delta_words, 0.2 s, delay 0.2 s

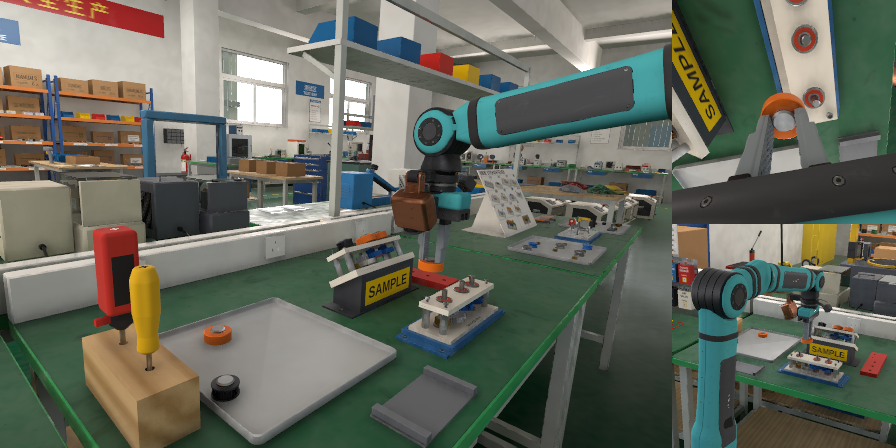R 189 193 730, -1 100 -1, 75 0 -66, 23. Camera 340, 1 19 98, 100 -4 0

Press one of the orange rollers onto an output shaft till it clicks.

R right 68 down 10 away 20 tipaway 0 close 23
